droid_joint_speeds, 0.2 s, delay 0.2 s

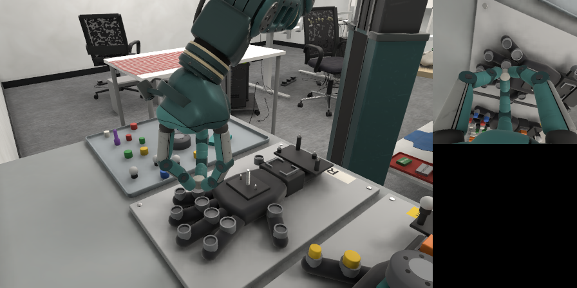R joints -73 33 62 -28 -66 -134, 284 497 86, 0 0 -100, -85 -53 0, 11, tips 0 -14 152, 13 7 153, -11 6 152. Torso joints 779. Base. Camera 211 845 332, 12 -88 -47, -99 -12 -3

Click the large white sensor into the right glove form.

[0.00, 0.04, -0.24, -0.05, 0.17, 0.11, 1.00, 0.000, 0.000, 0.000, 0.000, 0.000, 0.000, 0.000, 0.000, 0.000, 0.000, 0.000, 0.000, 0.00]
